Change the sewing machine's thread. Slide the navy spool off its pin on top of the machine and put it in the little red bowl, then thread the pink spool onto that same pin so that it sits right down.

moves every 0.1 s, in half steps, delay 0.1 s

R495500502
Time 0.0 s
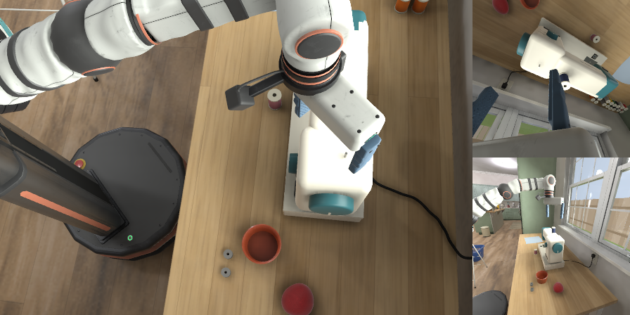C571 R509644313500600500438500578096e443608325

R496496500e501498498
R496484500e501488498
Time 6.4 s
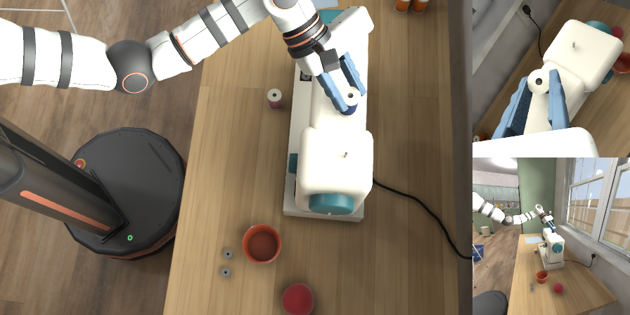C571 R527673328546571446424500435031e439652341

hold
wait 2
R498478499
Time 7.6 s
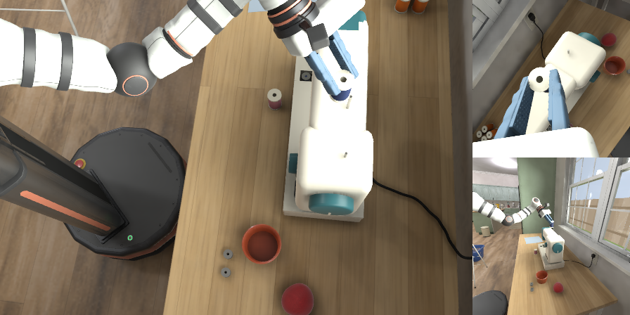C571 R520661330549570448427500432028e438654339

R406544510500492500500
R412558495499494502500
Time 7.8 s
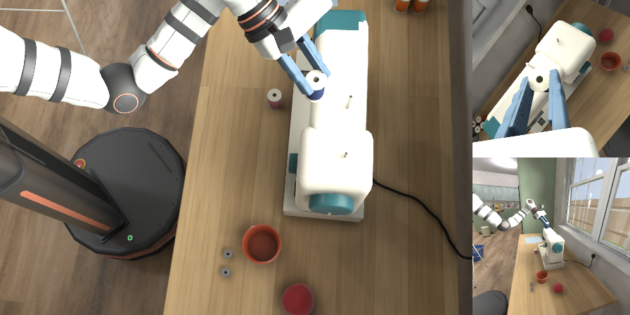C571 R510664332552570451430502428028e430662334

R423568481501498503500
R438574461
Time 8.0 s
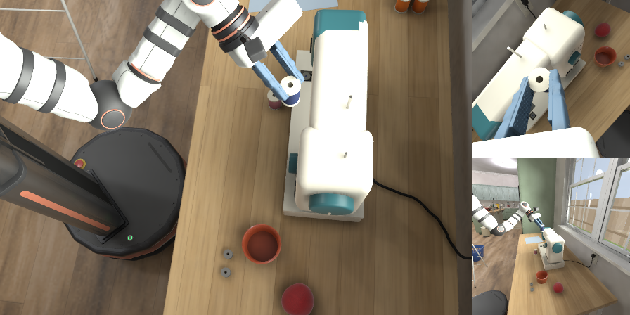C571 R500670332553570452432502426028e422668330

R454578446501502503500
R465576436499504502500
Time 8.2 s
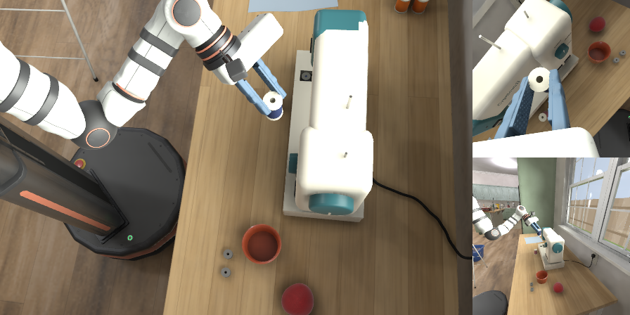C571 R493678328553570453432502426028e415671321

R474572431499506502500
R482570428499506502500
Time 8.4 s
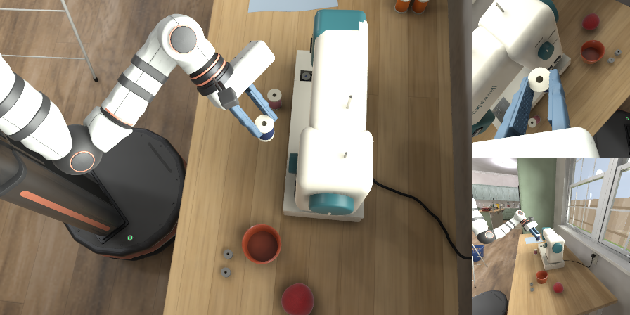C571 R489687321552571452431501427028e410670310

R485568425499506502500
R486568424499506502500
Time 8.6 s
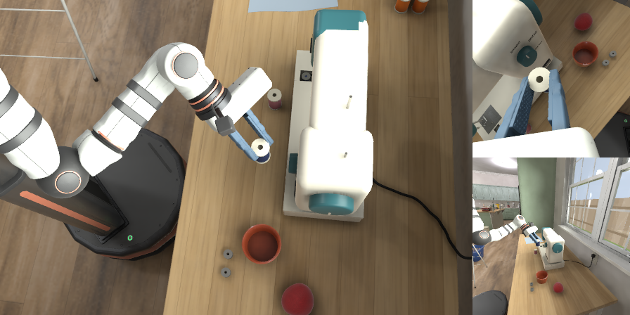C571 R487695312550571450430500429028e407666300

R489566423498506499500
R491562423498504499500
